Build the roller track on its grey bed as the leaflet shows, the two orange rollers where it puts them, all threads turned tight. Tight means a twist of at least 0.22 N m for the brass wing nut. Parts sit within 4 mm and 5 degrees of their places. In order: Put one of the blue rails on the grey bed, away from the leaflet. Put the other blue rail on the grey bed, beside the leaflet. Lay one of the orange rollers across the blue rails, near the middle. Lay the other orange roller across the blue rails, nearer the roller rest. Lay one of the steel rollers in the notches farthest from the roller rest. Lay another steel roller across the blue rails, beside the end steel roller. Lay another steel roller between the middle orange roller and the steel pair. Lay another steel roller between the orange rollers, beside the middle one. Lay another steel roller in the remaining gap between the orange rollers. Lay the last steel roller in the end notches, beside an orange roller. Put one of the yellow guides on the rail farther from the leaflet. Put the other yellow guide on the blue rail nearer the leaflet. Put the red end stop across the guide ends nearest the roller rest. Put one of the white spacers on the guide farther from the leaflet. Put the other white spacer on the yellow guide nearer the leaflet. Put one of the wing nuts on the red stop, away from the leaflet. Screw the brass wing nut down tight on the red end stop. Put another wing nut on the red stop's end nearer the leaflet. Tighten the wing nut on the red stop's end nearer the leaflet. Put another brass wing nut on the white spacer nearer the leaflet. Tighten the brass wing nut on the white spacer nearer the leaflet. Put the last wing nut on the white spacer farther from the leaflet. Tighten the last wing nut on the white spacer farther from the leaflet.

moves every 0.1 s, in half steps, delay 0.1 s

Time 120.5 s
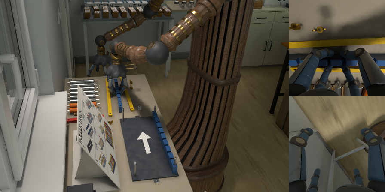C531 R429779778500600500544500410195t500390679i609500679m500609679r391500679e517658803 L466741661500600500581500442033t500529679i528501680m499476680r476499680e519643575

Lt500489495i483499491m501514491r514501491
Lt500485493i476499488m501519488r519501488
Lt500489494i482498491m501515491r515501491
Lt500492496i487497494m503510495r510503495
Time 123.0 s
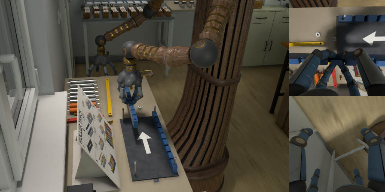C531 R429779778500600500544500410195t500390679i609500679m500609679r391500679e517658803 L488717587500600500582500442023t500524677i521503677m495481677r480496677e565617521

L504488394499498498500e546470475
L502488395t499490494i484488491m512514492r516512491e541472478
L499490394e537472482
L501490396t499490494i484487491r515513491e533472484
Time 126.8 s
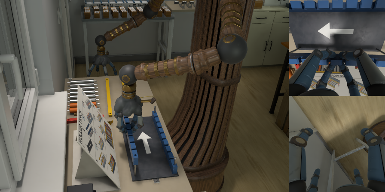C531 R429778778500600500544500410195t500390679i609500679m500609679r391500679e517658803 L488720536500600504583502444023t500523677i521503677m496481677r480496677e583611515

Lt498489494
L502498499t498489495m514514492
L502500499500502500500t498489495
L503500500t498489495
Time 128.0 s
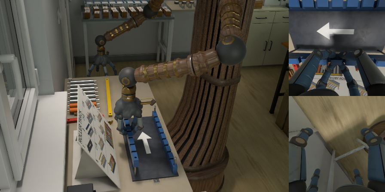C531 R429778778500600500544500410195t500390679i609500679m500609679r391500679e517658803 L488722536500600504583502444023t500523677i521503677m496481677r480496677e583612515

Lt498489494
Lt498489494
Lt498489494
L503498500t498489494
L503502500t498489494
L500506500t498489494
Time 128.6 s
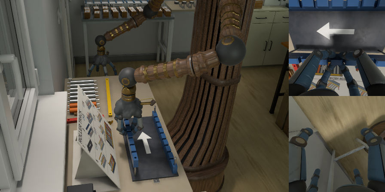C531 R429778778500600500544500410195t500390679i609500679m500609679r391500679e517658803 L488723536500600504583502444023t500523677i521503677m496481677r480496677e583613515

L500506500t498489494
L501506502t498489494
L501508502t498489494e488500501
L501508502t498489494
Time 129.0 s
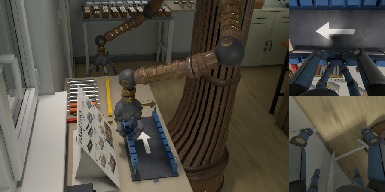C531 R429778778500600500544500410195t500390679i609500679m500609679r391500679e517658803 L488726536500600504583502444023t500523677i521503677m496481677r480496677e582614516

L502506499t498489494
L502506499t498489494
L503508500t498489494
L501508502t498489494
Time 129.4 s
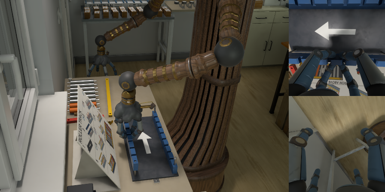C531 R429778778500600500544500410195t500390679i609500679m500609679r391500679e517658803 L488728536500600504583502444023t500523677i521503677m496481677r480496677e581615516

L501508502t498489494
L503506500t498489494
L503506500t498489494
L503506500t498489494
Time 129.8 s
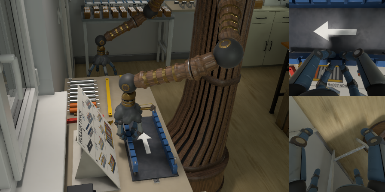C531 R429778778500600500544500410195t500390679i609500679m500609679r391500679e517658803 L488730536500600504583502444023t500523677i521503677m496481677r480496677e581616517

L501508502t498489494
L501508502t498489494
L503508500t498489494
L502508499t498489494
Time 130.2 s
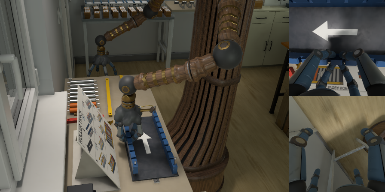C531 R429778778500600500544500410195t500390679i609500679m500609679r391500679e517658803 L488732536500600504583502444023t500523677i521503677m496481677r480496677e581617517

L502506499t498489494
L503506500t498489494
L501506502t498489494
L501508502t498489494
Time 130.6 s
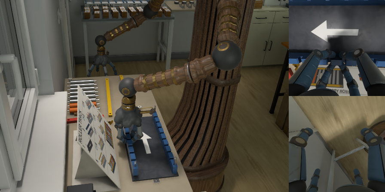C531 R429778778500600500544500410195t500390679i609500679m500609679r391500679e517658803 L488735536500600504583502444023t500523677i521503677m496481677r480496677e580619518

L503508500t498489494
L503508500t498489494
L503506500t498489494
L503506500t498489494
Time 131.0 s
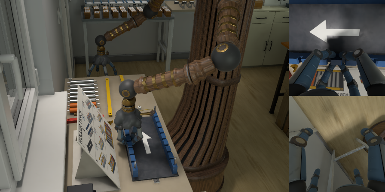C531 R429778778500600500544500410195t500390679i609500679m500609679r391500679e517658803 L488737536500600504583502444023t500523677i521503677m496481677r480496677e580620518

L501506502t498489494
L501506502t498489494
Lt498489494
L502502499t498490494
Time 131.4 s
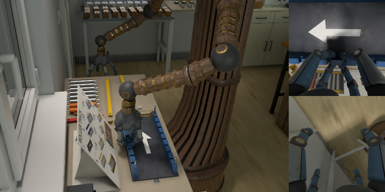C531 R429778778500600500544500410195t500390679i609500679m500609679r391500679e517658803 L488739536500600504583502444023t500523677i521503677m496481677r480496677e580621519

Lt498490494
Lt498490494
L502498499t498489494
Lt498489495
Lt498489495
Lt498489495
L503496500t498489494
Lt498489494
Lt498489494
Lt498490494
Lt498490494i484490491m511514492r515511491
L501500502t499495498i493496497m504506497r507504497
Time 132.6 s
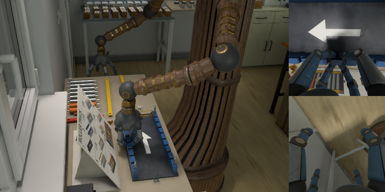C531 R429778778500600500544500410195t500390679i609500679m500609679r391500679e517658803 L488739536500600504583502444023t500524677i521503677m496481677r480496677e580621519

Lt500500501i500499500m501500500r500500501
L503502500t500501500i501500500m500499500r499500500
L502502499t500502500i502499500m501498500r498501500
Lt500502500i503499500m501498500
Lt500503500i504499500m502496500r497502500
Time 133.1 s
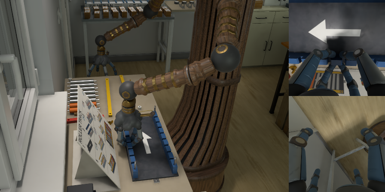C531 R429778778500600500544500410195t500390679i609500679m500609679r391500679e517658803 L488739536500600504583502444027t500526677i523504677m495479677r478495678e580622519

Lt500510501i511497501m503487501r488503501
Lt500512501i511497501m504488501r485504501
Lt500507501i508498501r490503501
Lt500500501m502496501r497502500
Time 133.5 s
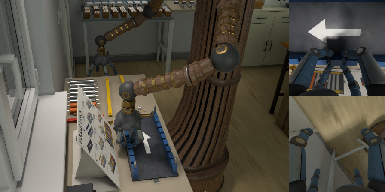C531 R429778778500600500544500410195t500390679i609500679m500609679r391500679e517658803 L488739536500600504583502444046t500535678i532501678m498469678r469498678e580622519

Lr500501500
L503498500t500498500
L503496500
L503494500
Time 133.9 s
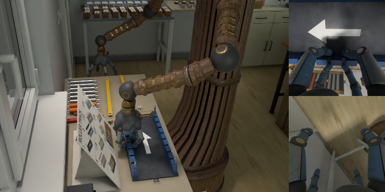C531 R429778778500600500544500410195t500390679i609500679m500609679r391500679e517658803 L488739536500600504583502444050t500535679i535501678m500465678r465500679e580622519

L498482507
L494466515
L484452535
L474442558
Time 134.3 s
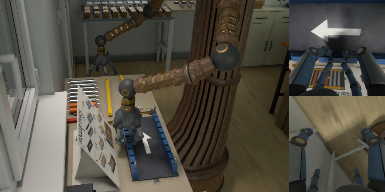C531 R429778778500600500544500410195t500390679i609500679m500609679r391500679e517658803 L487735537500600504583502444049t500534679i535501678m500465678r465500679e580620518

L463440574499500498500e453476501
L459446582e439478506
L457454589e437488513
L454462591498502501500e432496520
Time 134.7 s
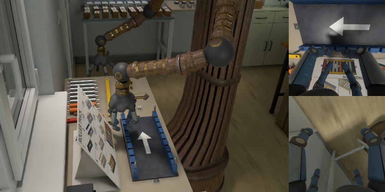C531 R429778778500600500544500410195t500390679i609500679m500609679r391500679e517659803 L479723552501600503583501444049t500534679i535501678m500465678r465500679e571615518

L452470592e427500526
L452474592e423504531
L448480590498500501500e418504538
L443486590e416508545
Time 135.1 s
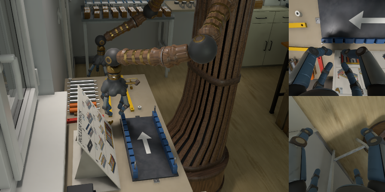C531 R429778778500600500544500410195t500390679i609500679m500609679r391500679e517658803 L468716572500600502583501444049t500534679i535501678m500465678r465500679e556615523

L435494583498500501500e413510554
L429502578e414514561
L421510568e413512567
L414518556
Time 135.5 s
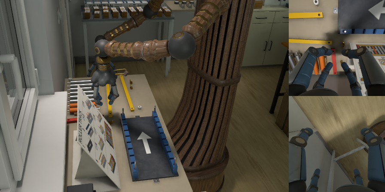C531 R428779778500600500544500410195t500390679i609500679m500609679r391500679e517659803 L452715592501600501583500444049t500534679i535501678m500465678r465500679e533617538

L411524546500502503500
L412530537
L426530529
L443524521e454506561
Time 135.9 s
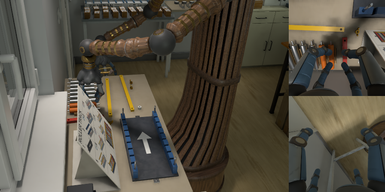C531 R428779778500600500544500410195t500390679i609500679m500609679r391500679e518659803 L434720601501600501582499443049t500534679i535501678m500465678r465500679e521620551

L460522513
L472520506500500503500
L485518504
L496508501
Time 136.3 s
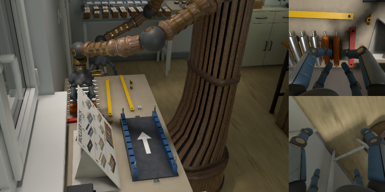C531 R429779778500600500544500410195t500390679i609500679m500609679r391500679e518658803 L424726605501600500582500443049t500534679i535501678m500465678r465500679e513621562

L502502499
hold
hold
hold
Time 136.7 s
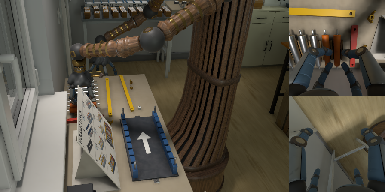C531 R429778778500600500544500410195t500390679i609500679m500609679r391500679e518658803 L423727606500600500582500443049t500534679i535501678m500465678r465500679e513622563

hold
hold
L502498496
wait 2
L504500499t500499500
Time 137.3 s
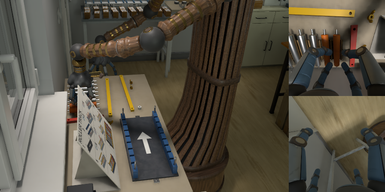C531 R429779778500600500544500410195t500390679i609500679m500609679r391500679e518658803 L423727605500600500582500443049t500534679i535501678m500465678r465500679e513622563

L504512499i500499500m500501500
L503528498t500495498i494499498m500506498r506500498
L503536498t500499500i499500500m500501500r501500500
L503536498t500498499i497500499m500503499r503500499
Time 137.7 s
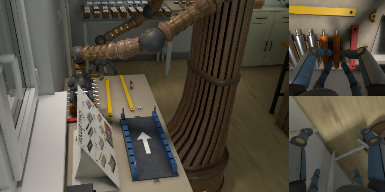C531 R429779778500600500544500410195t500390679i609500679m500609679r391500679e518658803 L423732605500600500582500443043t500531678i532500678m500469678r468500678e513625565

L503530500t500494498i491500497m500509497r509500497
L503522500t500500501i500500501m501500500r500500501
L503518500t500497499i495500498m500505498r505500498
L503516498t500504501i505500502m500495502r496500502
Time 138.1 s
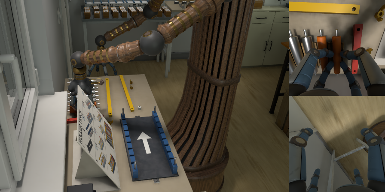C531 R428779778500600500544500410195t500390679i609500679m500609679r391500679e518658803 L423738605500600500582500443038t500529678i529500677m500472677r471500677e513628567

L503510498t500503501i504500502m500496502
Lt500504502i504501503m499495503r495499503
Li503501502m499496502r496499502
Lt500504502r496499502
Lt500500501i502501501m499500501r500499501
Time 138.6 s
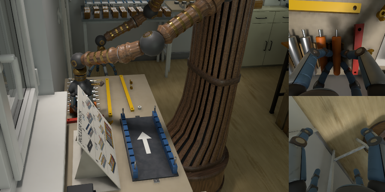C531 R429779778500600500544500410195t500390679i609500679m500609679r391500679e518658803 L423739605500600501582500443042t500531678i531499678m501468678r469501678e513629568

Lt500497501m499504501r503499501
Lt500496501i501501501r504499501
Lt500501500m499502500r505499500
L504506499t500498499i495500498m499505498r504500498
Lt500493497i488500495m499511495r509500495
Lt500488495i483500492m499517492r516499492
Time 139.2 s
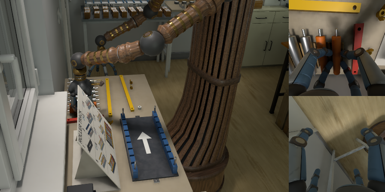C531 R429779778500600500544500410195t500390679i609500679m500609679r391500679e517659803 L423739605500600500582501443040t500530679i532500679m501470679r472501679e513628568

Lt500488494i484501492m499518491r517499491
Li486503494r515498493
L503504500m497515493r513497494e493496508
L503506500i488505494m496515493r512496494
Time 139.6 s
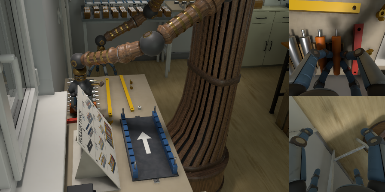C531 R429778778500600500544500410195t500390679i609500679m500609679r391500679e517658803 L423739605500600500582500443033t500526678i527497677m503474678r475502677e512628568

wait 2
L504504502
hold
L504502499i488506495m495515493r512494494
L504500499
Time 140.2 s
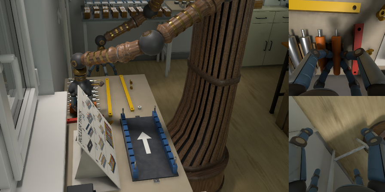C531 R429779778500600500544500410195t500390679i609500679m500609679r391500679e517658803 L423739605500600500582500443033t500526678i527498677m503474678r475502677e512628568

L504498502
Li487507494m494515493r512494494
L503496500
L506492498
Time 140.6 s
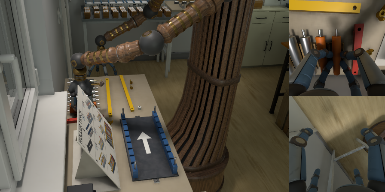C531 R428779778500600500544500410195t500390679i609500679m500609679r391500679e518658803 L423739605500600500582500443033t500526678i527498677m503474678r475502677e512628568

L515480496i487508494m493515492r512493494
L528468491
L549456485
L567446479
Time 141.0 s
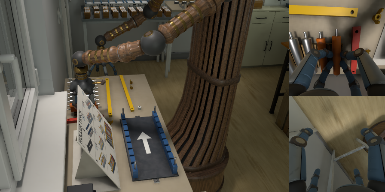C531 R428779778500600500544500410195t500390679i609500679m500609679r391500679e518658803 L427734604500600500582500443033t500526678i527498677m502474678r475502677e517626559

L577438476t500489495i488509494r512492494e544472426
L582440472
L584444468
L586452461i488509494m492515492
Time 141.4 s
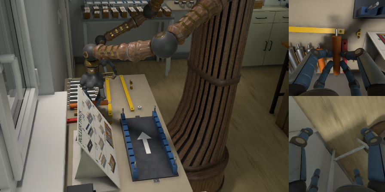C531 R429778778500600500544500410195t500390679i609500679m500609679r391500679e518658803 L441723599499600500582501443033t500527678i527499677m503474678r475502677e526621546

L587460453e564476438
L587468449
L586478441
L584484435i488510494m491515493r512491494
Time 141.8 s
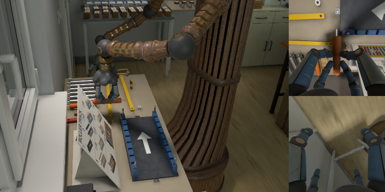C531 R429778778500600500544500410195t500390679i609500679m500609679r391500679e518658803 L460715590499600500582501443033t500527678i527499677m502474678r475502677e542616531

L583490434e579482455
L582496432e578480460
L578502427e582484465
L575504427e582486469
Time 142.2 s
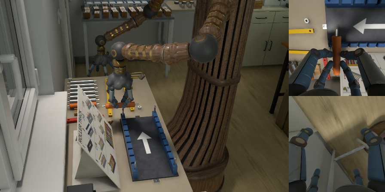C531 R429778778500600500544500410195t500390679i609500679m500609679r391500679e517658803 L479713574499600500582501443033t500527678i527499677m502474678r475502677e567612519

L577508426t500488494i488511494m490515492r513490494e583486474
L573510424e581484478
L569514422
L565518420
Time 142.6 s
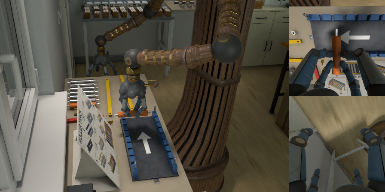C531 R429778778500600500544500410195t500390679i609500679m500609679r391500679e517659803 L495715558499600500582501443033t500527678i527499677m502474678r475502677e586609514

L556526419499500498500
L547534421e548494496
L536534435
L527528449
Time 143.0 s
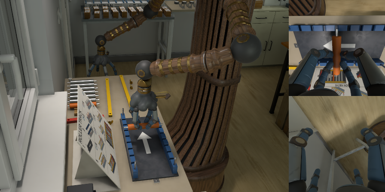C531 R429778778500600500544500410195t500390679i609500679m500609679r391500679e517659803 L505721543500600500582500443033t500527678i527499677m502474678r475502677e596609513

L519526465
L511522479
L505514491
L503506498
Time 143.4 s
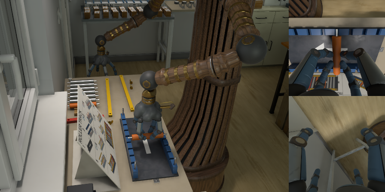C531 R429778778500600500544500410195t500390679i609500679m500609679r391500679e517659803 L509727534500600500582500443033t500527678i527499677m502474678r475502677e601610513

hold
Li489510495m489515492r513490493
hold
hold
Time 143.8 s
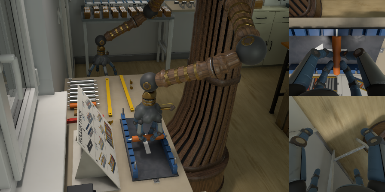C531 R429778778500600500544500410195t500390679i609500679m500609679r391500679e517659803 L510728534500600500582500443033t500527678i527499677m502474678r475502677e601611514

hold
hold
L501498502
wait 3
L500510503
L497520502
L498522501
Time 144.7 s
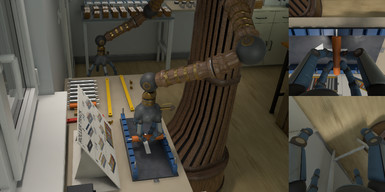C531 R429778778500600500544500410195t500390679i609500679m500609679r391500679e517659803 L509729534500600500582500443033t500527678i527499677m502474678r475502677e600611514

L500518500500500503500
L501516502
L501514502
L503508500
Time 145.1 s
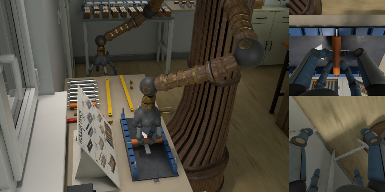C531 R429778778500600500544500410195t500390679i609500679m500609679r391500679e517659803 L509734534499600500582501443033t500526678i527499677m502474678r475502677e600615515

L503502500
hold
hold
Lt500494497i494504498m496508496r506496497
L502500499t500501500i499500500m500501500r501500500
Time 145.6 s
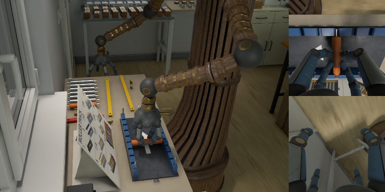C531 R429778778500600500544500410195t500390679i609500679m500609679r391500679e517659803 L509735534499600500582501443033t500526678i527499677m502473678r475502677e600615515

L502498499i501500500m500499500r499500500
L501496502t500502500i502501500m499498500r498499500
L493484510t500502500i502501500m499498500r497499500
L481470522t500503500i503501500m499497500r497499500e476486495
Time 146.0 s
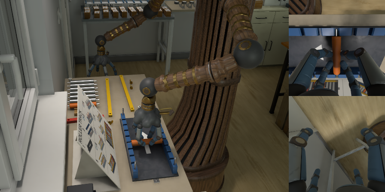C531 R429778778500600500544500410195t500390679i609500679m500609679r391500679e517659803 L508733535499600500582501443039t500530678i530498678m502471678r473503678e599615515

L463462544t500503500m500497500r496499500e456484496
L446460561i501500500
L440460569i501501500m499498500r497499500
L436462572t500501500i502501500m498498500r497499500
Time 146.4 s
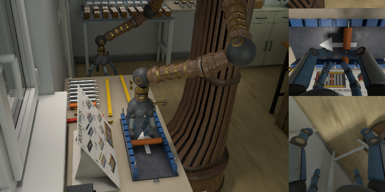C531 R429778778500600500544500410195t500390679i609500679m500609679r391500679e517659803 L499726544499600500582501443044t500532678i532498678m502469678r469502678e592613514

L436466574i502501501m498498501r497499501
L435470576t500501501i502501501r498499501e415504517
L435474576e410502521
L433478577t500501500m500499500e411502526
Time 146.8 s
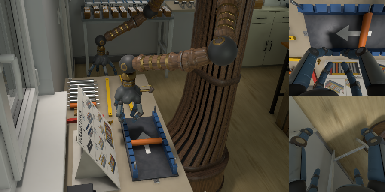C531 R429778778500600500544500410195t500390679i609500679m500609679r391500679e517658803 L484719561500600500582500443047t500533679i534500679m500466679r466501678e576614517

L433484577
L433488577
L433496577
L432502575e412516550
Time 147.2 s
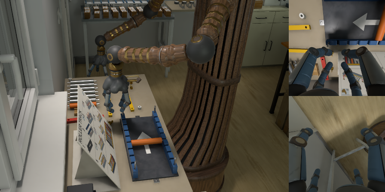C531 R428779778500600500544500410195t500390679i609500679m500609679r391500679e517658803 L469716577500600500582500443049t500534679i534500679m500466679r466500679e557615523

L431508574e413512554
L428510570e417512559
L426510567
L423510564
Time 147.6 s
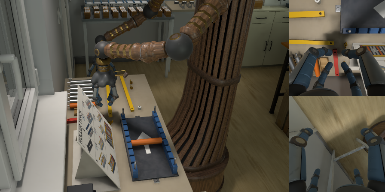C531 R428779778500600500544500410195t500390679i609500679m500609679r391500679e517658803 L451719595500600500582500443049t500534679i534500679m500466679r466500679e534619539

L422512563
L421512558e424506579
L421512555e428500580
L428512550
